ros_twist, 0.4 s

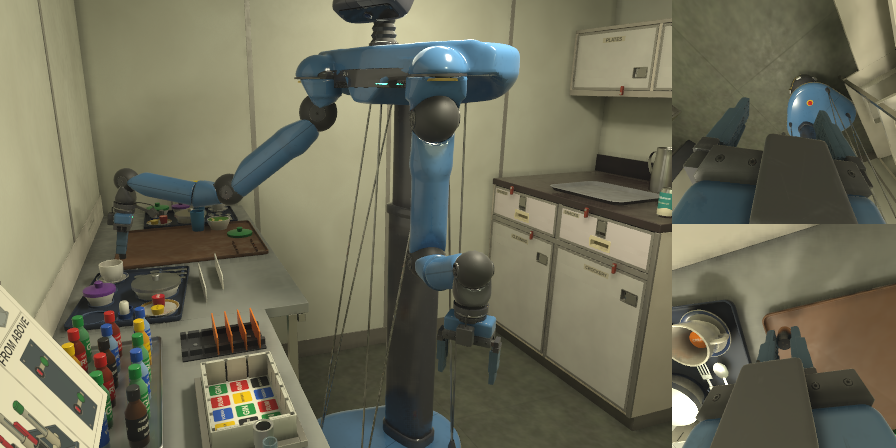R 555 -640 942, 16 -8 -98, -44 -90 0, 21. L 246 452 866, 0 0 -100, 34 -94 0, 94. Base. Camera 1083 988 1445, -64 -72 -26, -75 67 -1

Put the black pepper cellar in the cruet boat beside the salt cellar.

right_twist: {linear: {x: 0.032, y: 0.260, z: 0.034}, angular: {x: -0.01, y: -0.01, z: 0.96}}
right_gripper: {position: 0.017}
left_twist: {linear: {x: 0.000, y: 0.000, z: 0.000}, angular: {x: 0.00, y: 0.00, z: 0.00}}
left_gripper: {position: 0.094}
cmd_vel: {linear: {x: 0.000, y: 0.000}, angular: {z: 0.000}}
